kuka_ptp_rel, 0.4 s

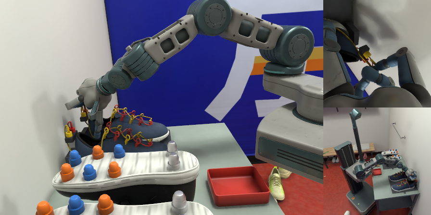R joints 24 -86 61 66 39 2 30, 696 399 159, 84 23 -50, 49 8 87, 81, tips 0 -124 138, 8 0 129, 0 -24 98, -8 0 129. Torso joints 577. Base. Camera -122 708 433, 72 -60 -34, -66 -75 -7

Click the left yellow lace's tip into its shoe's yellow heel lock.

PTP_REL {A1 -1.23, A2 -1.51, A3 3.58, A4 -0.74, A5 6.74, A6 -4.56, A7 3.80}
GRIP(80.9)
